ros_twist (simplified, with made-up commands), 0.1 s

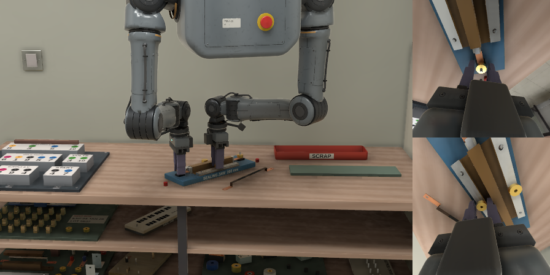R 333 -32 46, 0 0 -100, 99 11 0, 27. L 308 111 45, 0 -1 -100, -100 -5 0, 31. Base. Camera -1661 488 713, 94 -23 -27, -24 -97 -1

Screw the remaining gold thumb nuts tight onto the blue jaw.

right_twist: {linear: {x: -0.001, y: -0.007, z: 0.000}, angular: {x: -0.01, y: -0.04, z: 2.10}}
right_gripper: {position: 0.027}
left_twist: {linear: {x: -0.006, y: 0.006, z: -0.002}, angular: {x: -0.02, y: 0.02, z: 2.14}}
left_gripper: {position: 0.031}
cmd_vel: {linear: {x: 0.000, y: 0.000}, angular: {z: 0.00}}
